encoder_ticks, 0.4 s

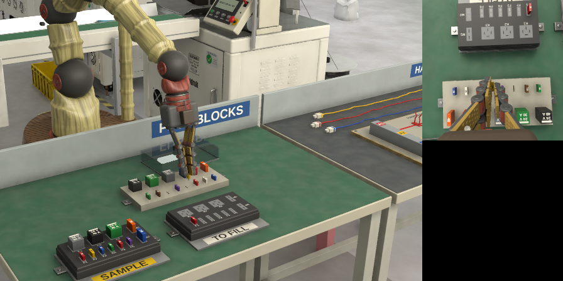R joints -21 -17 67 68 -2 48 9, 583 203 80, 24 6 -97, 23 -97 0, 4. Torso joints 51. Base. Camera 2072 -308 848, -85 33 -40, 35 93 2
1809,1858,2807,2821,2020,2591,2148,4,51,0,0,2048

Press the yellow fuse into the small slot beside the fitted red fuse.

1859,2032,2721,2676,2037,2651,2088,0,51,0,0,2048
